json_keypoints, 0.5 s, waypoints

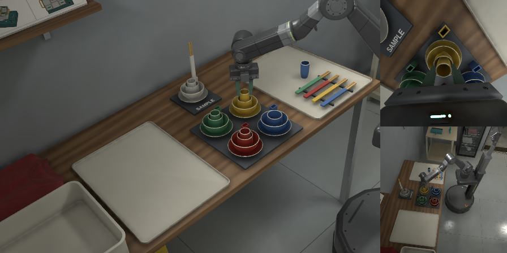R 658 232 115, 0 0 -100, -77 -64 0, 38. Base. Camera -182 1431 1155, 54 -56 -63, -77 -63 -11
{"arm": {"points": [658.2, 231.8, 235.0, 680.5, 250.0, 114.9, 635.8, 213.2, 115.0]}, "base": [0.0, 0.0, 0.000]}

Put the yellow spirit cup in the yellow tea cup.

{"arm": {"points": [658.5, 230.9, 220.2, 676.6, 246.8, 100.3, 639.4, 216.4, 100.2]}}
